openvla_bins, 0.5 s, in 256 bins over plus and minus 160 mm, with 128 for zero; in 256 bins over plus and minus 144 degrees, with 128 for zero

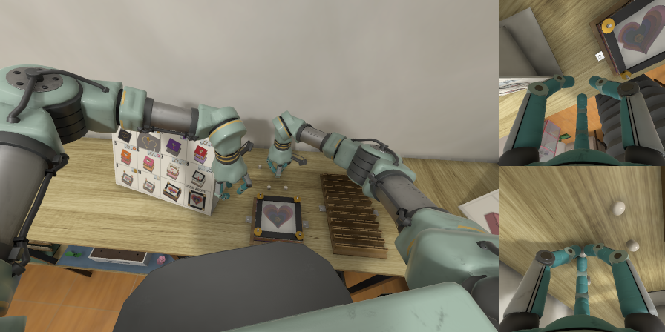R 116 22 828, 0 64 77, -91 32 -27, 8, tips 0 -10 146, 11 6 146, -12 7 146. L -53 72 609, 0 65 76, 99 9 -8, 27, tips 0 22 147, 19 -11 147, -19 -11 146. Base. Camera 668, 0 -64 -77

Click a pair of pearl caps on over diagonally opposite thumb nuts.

128 81 72 128 128 128 0 128 128 128 128 128 128 128 128 128 129 138 141 128 134 135 49 128 128 128 128 128 128 128 128 128 128 128 128
